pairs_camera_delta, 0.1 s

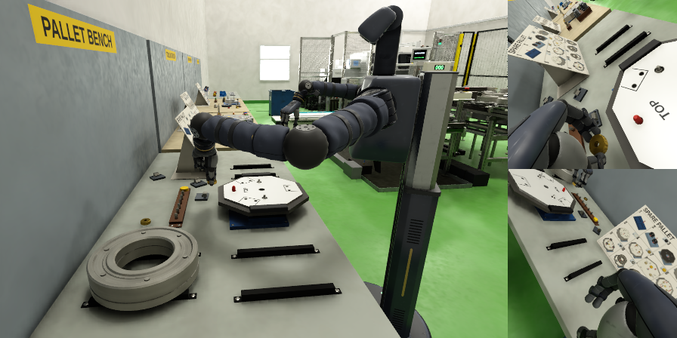R 182 -203 1499, 0 95 32, -83 18 -53, 34, tips 15 22 124, 24 71 126, 7 71 126, -10 40 66, -21 39 60. L -138 33 976, 0 95 32, 16 32 -93, 22, tips 15 -29 124, 24 -67 125, 6 -65 125, -10 -43 56, -22 -41 51. Base. Camera 463, 0 -95 -32

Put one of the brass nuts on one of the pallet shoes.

R: position x=+0 y=+0 z=+0 grip=+1 thumb thumb_x=+0 thumb_y=+0 thumb_z=+0 index index_x=+0 index_y=+0 index_z=+0 middle middle_x=+0 middle_y=-1 middle_z=-1 ring ring_x=+0 ring_y=+0 ring_z=+0 little little_x=+0 little_y=+0 little_z=-1 | L: position x=+42 y=-26 z=+22 rotation rx=+0.4 ry=-4.7 rz=-1.8 grip=-15 thumb thumb_x=+1 thumb_y=-16 thumb_z=-5 index index_x=-1 index_y=+9 index_z=-2 middle middle_x=+0 middle_y=+8 middle_z=-3 ring ring_x=+0 ring_y=-1 ring_z=+0 little little_x=+0 little_y=+0 little_z=+0 | base forward=+0 left=+0 turn_left=+0.0
